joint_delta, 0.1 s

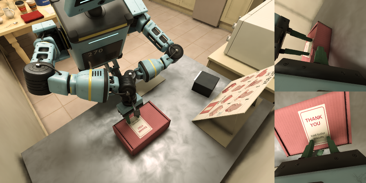R joints 131 18 -109 89 94 -72 64, 562 -64 884, 14 0 -99, 10 -99 1, 44. L joints 91 23 -98 116 -14 -63 9, 509 -58 853, 80 -52 -30, -37 -4 -93, 0. Torso joints 376. Base. Camera 913 -232 1555, -55 31 -77, 52 85 -3

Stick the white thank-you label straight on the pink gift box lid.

R497498497500501498498501 L501500501497501501500504 B500500500
